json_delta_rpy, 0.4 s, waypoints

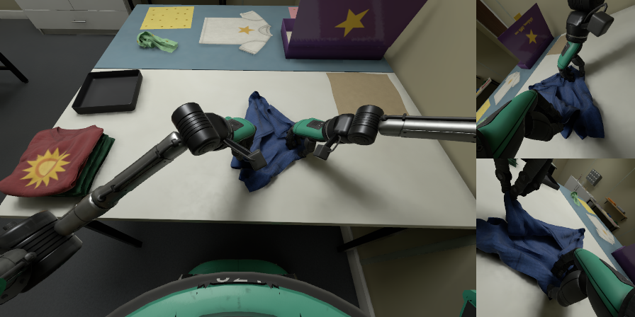R 473 -177 796, 2 2 -100, 77 64 2, 21, tips 15 30 124, 21 66 125, 4 66 125, -13 61 121, -28 63 109. L 409 -11 870, 3 -2 -100, -83 56 -4, 0, tips 15 -37 125, 21 -50 126, 4 -47 126, -13 -47 122, -27 -49 110. Base. Head 0 51. Camera 121 0 1297, 54 0 -84, 0 -100 0

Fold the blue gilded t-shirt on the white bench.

{"right": {"position": {"x": -0.4, "y": -0.6, "z": -2.4}, "rotation": {"roll": -0.1, "pitch": 0.1, "yaw": 0.0}, "grip": 0.24, "thumb": {"thumb_x": 0.1, "thumb_y": -1.8, "thumb_z": 0.4}, "middle": {"middle_x": 0.0, "middle_y": -1.0, "middle_z": 0.0}, "ring": {"ring_x": 0.0, "ring_y": -1.0, "ring_z": 0.0}, "little": {"little_x": 0.0, "little_y": -1.0, "little_z": 0.0}}, "left": {"position": {"x": 3.5, "y": 23.0, "z": 16.2}, "rotation": {"roll": 0.5, "pitch": 0.6, "yaw": -0.3}, "thumb": {"thumb_x": 4.0, "thumb_y": -35.0, "thumb_z": -16.0}, "index": {"index_x": -3.0, "index_y": 20.0, "index_z": -9.0}, "middle": {"middle_x": 1.2, "middle_y": 8.2, "middle_z": -5.0}, "ring": {"ring_x": 0.0, "ring_y": -0.5, "ring_z": 0.0}, "little": {"little_x": 0.1, "little_y": 0.0, "little_z": 0.0}}, "base": {"forward": 0.0, "left": -0.1, "turn_left": 0.0}, "head": {"pan": 0.0, "tilt": -0.1}}
